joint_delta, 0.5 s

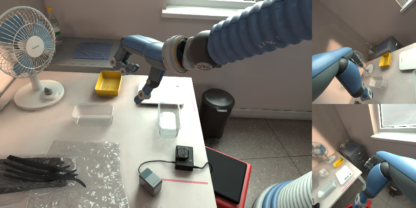R joints 141 25 32 117 56 12 -28, 673 -16 278, 0 73 -68, 96 -20 -21, 154, tips 26 -17 196, 37 167 199, 7 168 200, -22 168 194. L joints 150 39 -3 101 6 17 -61, 803 599 253, 40 28 -87, -92 14 -38, 77, tips 27 -5 198, 26 -145 200, 11 -70 120, -18 -64 107. Torso joints 168. Camera 341 956 672, 51 -55 -66, -70 -71 5

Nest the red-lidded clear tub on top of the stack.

R500500499500500498499500 L356512606287366266407499t500500500i500500499m500500501r500500500
